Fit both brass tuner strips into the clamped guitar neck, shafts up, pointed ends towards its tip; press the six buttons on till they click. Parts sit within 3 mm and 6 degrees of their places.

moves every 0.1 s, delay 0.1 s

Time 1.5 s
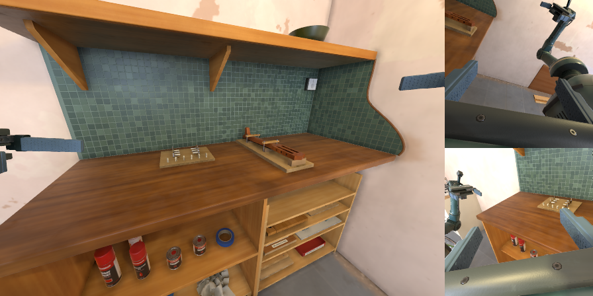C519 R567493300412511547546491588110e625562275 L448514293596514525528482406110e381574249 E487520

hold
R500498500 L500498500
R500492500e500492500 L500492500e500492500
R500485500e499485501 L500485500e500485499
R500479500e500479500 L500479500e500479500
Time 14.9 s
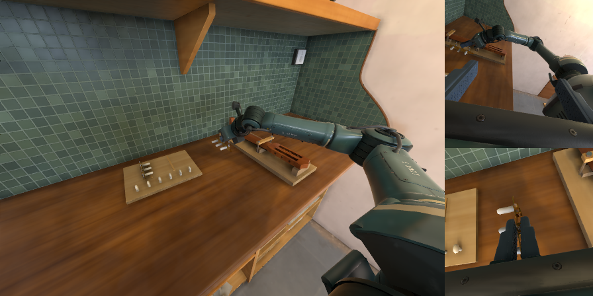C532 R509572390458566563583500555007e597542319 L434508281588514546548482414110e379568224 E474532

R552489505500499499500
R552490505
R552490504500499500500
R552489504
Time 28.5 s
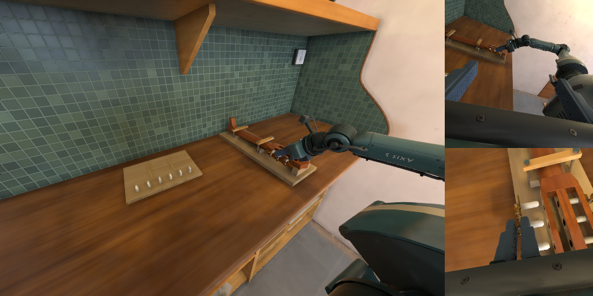C532 R556578370457565563582500557007e626535277 L434509281588514546548482414110e379568224 E474532

R501509500
R501508501499501500500
R503505502
R505502503500500500500
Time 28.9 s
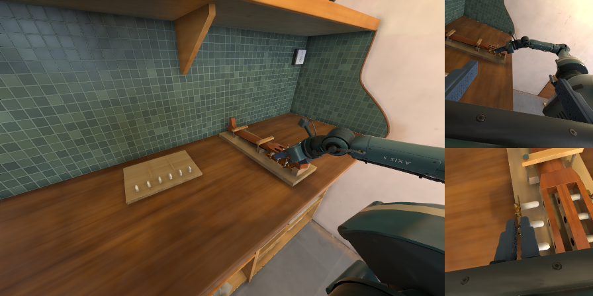C532 R557581370458565563583500556007e626535278 L434509281588514546548482414110e379568224 E474532

R507500504
R508500504
R505499503
hold
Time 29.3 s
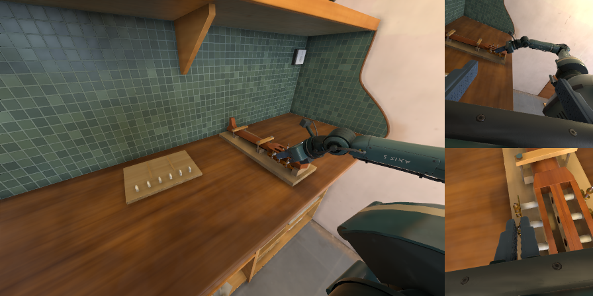C532 R560582372457565563583500556007e626535277 L434509281588514546548482414110e379568223 E474532

hold
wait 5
R503499502
R507499505
R509500507
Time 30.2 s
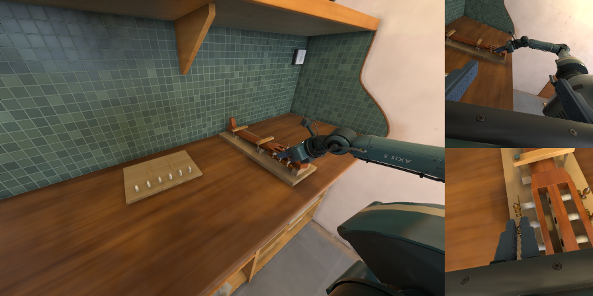C532 R560581372457565563583500556007e626535277 L434509281588514546548482414110e379568223 E474532

R509500506
R508500505
R506500504
R503500502
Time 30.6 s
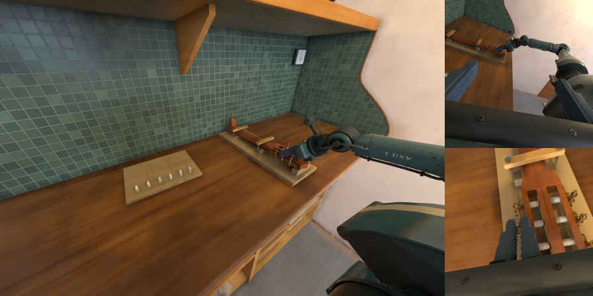C532 R564581375457565563583500556007e626535278 L434509281588514546548482414110e379568223 E474532

hold
hold
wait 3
R501500500
hold
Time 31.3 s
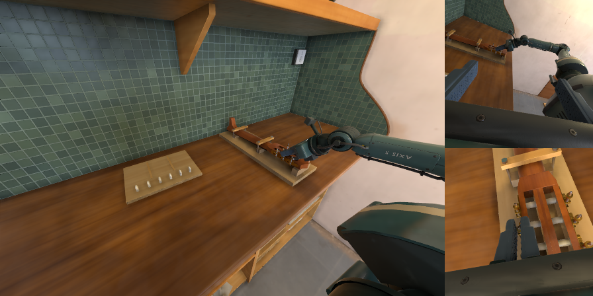C532 R564582375457565563583500556007e626535278 L434509281588514546548482414110e379568224 E474532

hold
hold
hold
R500500500500500500510
hold
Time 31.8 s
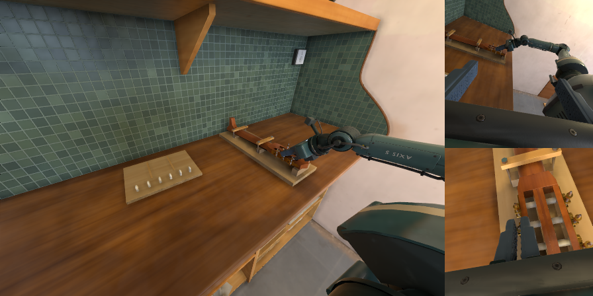C532 R565582375457565563583500556007e626535278 L434509281588514546548482414110e379568224 E474532

hold
hold
R500498500500500500513
R500492499
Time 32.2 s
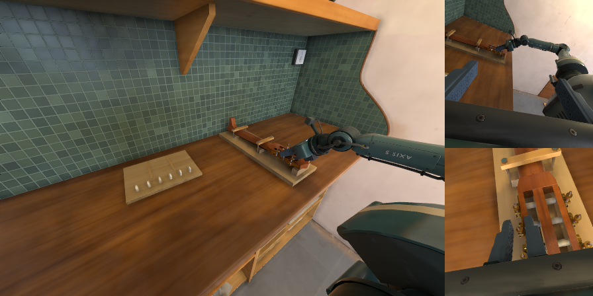C532 R565581375457565563583500556026e626535277 L434509281588514546548482414110e379568224 E474532

R495485499
R483479499
R469479499
R458485498
